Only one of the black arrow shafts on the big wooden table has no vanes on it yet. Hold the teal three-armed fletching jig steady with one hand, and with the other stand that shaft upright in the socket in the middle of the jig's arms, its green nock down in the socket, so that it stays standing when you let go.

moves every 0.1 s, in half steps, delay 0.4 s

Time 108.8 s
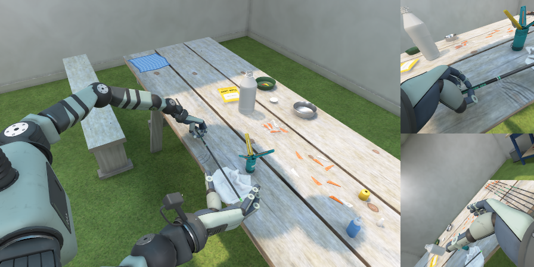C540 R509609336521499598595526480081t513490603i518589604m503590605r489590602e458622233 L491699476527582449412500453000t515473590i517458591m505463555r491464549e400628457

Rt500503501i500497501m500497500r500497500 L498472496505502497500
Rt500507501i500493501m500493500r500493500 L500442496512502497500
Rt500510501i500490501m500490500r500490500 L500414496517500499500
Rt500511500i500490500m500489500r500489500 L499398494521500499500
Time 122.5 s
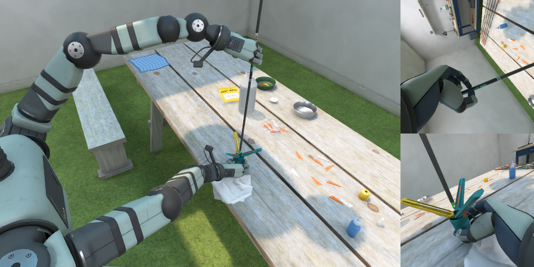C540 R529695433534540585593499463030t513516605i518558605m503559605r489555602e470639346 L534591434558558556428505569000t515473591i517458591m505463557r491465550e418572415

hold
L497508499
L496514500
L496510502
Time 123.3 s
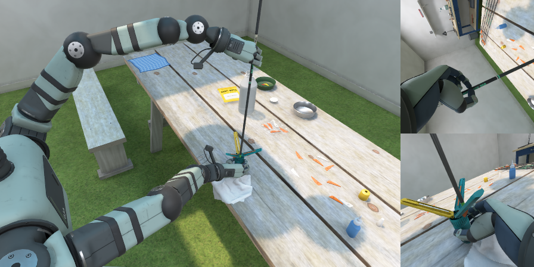C540 R529695433534540585593499463030t513516605i518558605m503559605r489555602e470639346 L533593434558558556428505569000t515473591i517458591m505463557r491465550e418572416

hold
hold
L495490498
L493482499502500499500
L488486499505500497500
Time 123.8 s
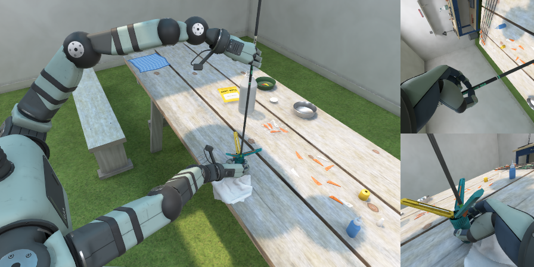C540 R529695433534540585593499463030t513516605i518558605m503559605r489555602e470639346 L533593434558558556428505569000t515473591i517458591m505463557r491465550e418572416

L485496501505500497500
L488500499
L495500498
hold
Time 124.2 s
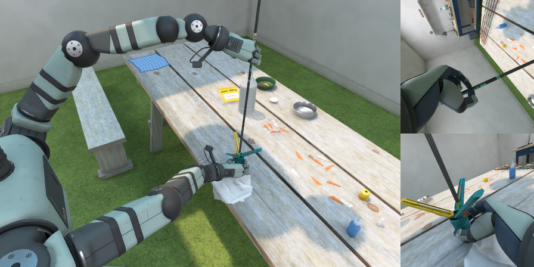C540 R529695433534540585593499463030t513516605i518558605m503559605r489555602e470639346 L532591434559557557428504569000t515473591i517458591m505463557r491465550e416570416

hold
hold
L499502498
L501504497
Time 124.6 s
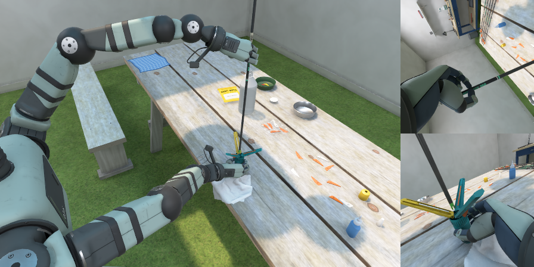C540 R529695433534540585593499463030t512516605i518558605m503559605r489555602e470639346 L531591435559556558428504569000t515473591i517458591m505463557r491465550e415569416

L501506497
L499508498
L499508498
L499506498
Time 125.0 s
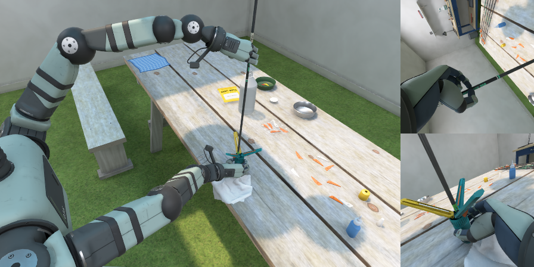C540 R529695433534540585593499463030t512516605i518558605m503559605r489555602e470639346 L531592435559556558428504570000t515473591i517458591m505463557r491465550e415569416

hold
hold
hold
hold
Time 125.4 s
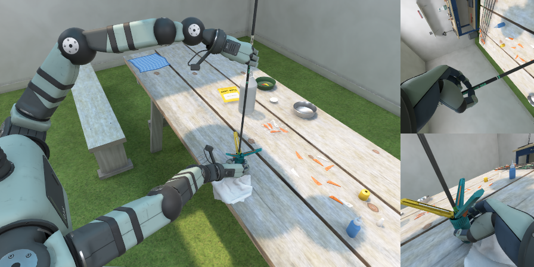C540 R529695433534540585593499463030t512516605i518558605m503559605r489555602e470639346 L531593435559556558428504570000t515473591i517458591m505463557r491465550e415570417

hold
L498502496e505508506
L498506496e505508506
L497506499e506506504
L497504499e505506502
Le507506501
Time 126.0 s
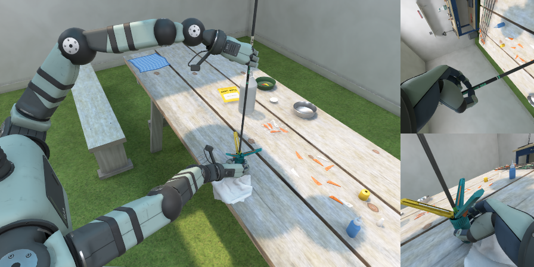C540 R529695433534540585593499463030t512516605i518558605m503559605r489555602e470639346 L531594434559556558428504570000t515473591i517458591m505463557r491465550e415570417

hold
L499502498
hold
hold
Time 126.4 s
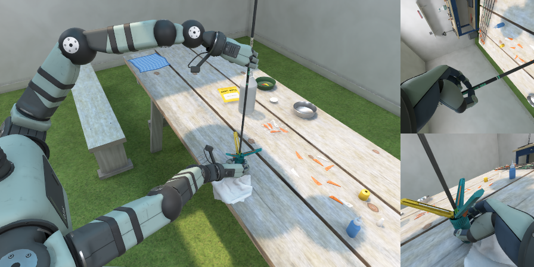C540 R529695433534540585593499463030t512516605i518558605m503559605r489555602e470640346 L531595435559556558428504570000t515474591i517458591m505463557r491465550e415570418

hold
L499498498
L499494498
L499492498
L498492496502500499500
L499494498
hold
